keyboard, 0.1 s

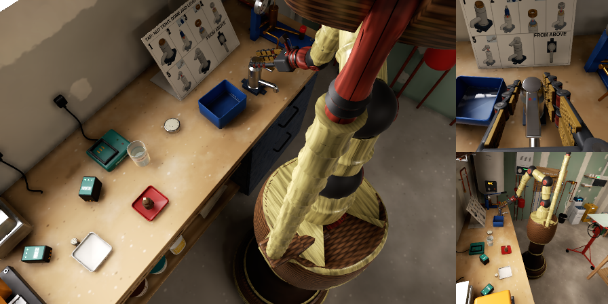R 97 976 932, -66 55 51, 61 1 79, 42. Base. Camera 2048, -2 88 47, 100 2 0

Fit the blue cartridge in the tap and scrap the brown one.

> f2 x9
